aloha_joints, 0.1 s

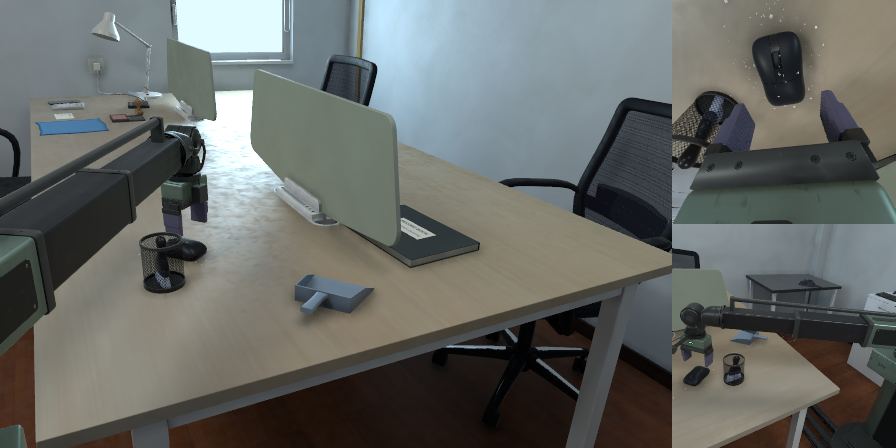R joints 31 228 222 0 -90 -73, 782 -431 830, 0 1 -100, 67 -74 0, 82. Torso joints 543. Base. Camera -364 -197 1295, 82 -43 -37, -45 -89 4
[0.534, 0.228, 0.222, 0.005, -1.573, -1.271, 0.87, 0.543, 0.000, 0.000, 0.000]

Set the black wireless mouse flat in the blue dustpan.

[0.534, 0.228, 0.222, 0.005, -1.573, -1.271, 0.87, 0.525, 0.000, 0.000, 0.000]
